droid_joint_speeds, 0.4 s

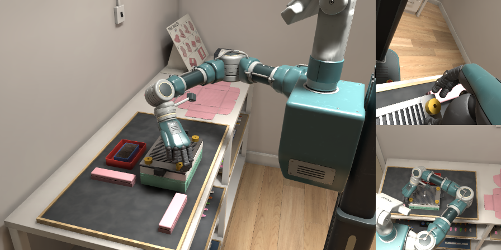R joints 86 29 -91 99 122 -79 -78, 405 25 113, 0 0 -100, -80 59 0, 40, tips 15 19 125, 24 74 126, 6 74 125, -10 40 66, -22 39 60. Torso joints 647. Base. Camera 20 855 743, 35 -81 -48, -91 -41 2

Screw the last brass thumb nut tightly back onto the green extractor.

[0.16, -0.58, -0.20, -0.38, -0.05, -0.98, -1.63, 0.79, 0.000, 0.018, 0.000, -0.001, -0.024, 0.000, 0.000, -0.017, 0.000, 0.000, 0.000, 0.000, 0.000, 0.000, 0.000, -0.010, 0.000, 0.000, 0.000]
